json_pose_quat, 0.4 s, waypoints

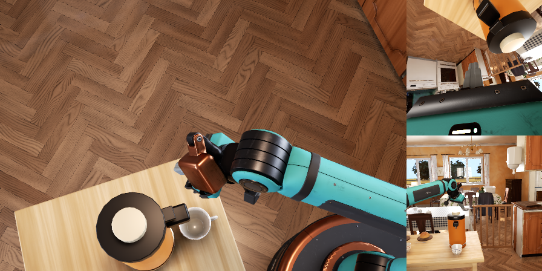R 409 464 1170, 36 52 -77, -77 63 7, 0. Camera 150 496 2037, 34 -10 -94, -32 -95 -1
{"arm": {"position": [0.409, 0.464, 1.170], "rotation": [0.290, -0.394, 0.855, 0.173], "gripper": 0.000}}

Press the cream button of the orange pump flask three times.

{"arm": {"position": [0.348, 0.566, 1.161], "rotation": [0.348, -0.476, 0.779, 0.215]}}
